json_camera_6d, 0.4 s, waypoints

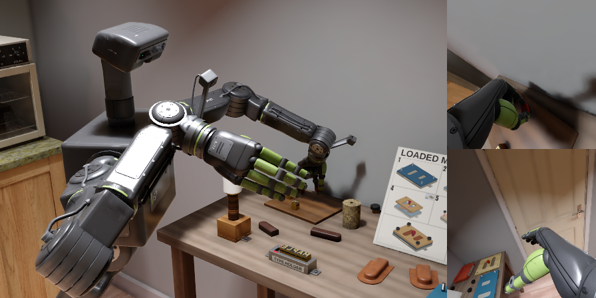R 107 37 1004, 84 40 36, 32 16 -93, 96, tips 15 -12 123, 21 106 124, 4 106 125, -13 107 122, -28 104 102. L 306 119 1915, 13 93 36, 25 32 -92, 7, tips 15 -31 124, 16 -61 125, 7 -45 63, -10 -42 56, -22 -42 51. Base. Camera 810, -4 -94 -33
{"right": {"position": [0.107, 0.037, 1.004], "rotation": [0.428, -0.904, -0.003, 0.322, 0.155, -0.934], "gripper": 0.096, "thumb": [0.015, -0.012, 0.123], "index": [0.021, 0.106, 0.124], "middle": [0.004, 0.106, 0.125], "ring": [-0.013, 0.107, 0.122], "little": [-0.028, 0.104, 0.102]}, "left": {"position": [0.306, 0.119, 1.915], "rotation": [0.960, -0.205, 0.189, 0.248, 0.318, -0.915], "gripper": 0.007, "thumb": [0.015, -0.031, 0.124], "index": [0.016, -0.061, 0.125], "middle": [0.007, -0.045, 0.063], "ring": [-0.010, -0.042, 0.056], "little": [-0.022, -0.042, 0.051]}, "base": [0.000, 0.000, 0.000]}

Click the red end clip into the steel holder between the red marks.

{"right": {"position": [0.106, 0.037, 1.003], "rotation": [0.426, -0.904, -0.004, 0.322, 0.155, -0.934], "gripper": 0.096, "thumb": [0.015, -0.012, 0.123], "index": [0.021, 0.106, 0.124], "middle": [0.004, 0.106, 0.125], "ring": [-0.013, 0.107, 0.122], "little": [-0.028, 0.104, 0.102]}, "left": {"position": [0.294, 0.079, 1.848], "rotation": [0.984, -0.164, 0.063, 0.116, 0.331, -0.936], "gripper": 0.000, "thumb": [0.017, -0.049, 0.118], "index": [0.018, -0.044, 0.119], "middle": [0.007, -0.045, 0.063], "ring": [-0.010, -0.042, 0.056], "little": [-0.021, -0.041, 0.051]}, "base": [0.000, 0.000, 0.000]}
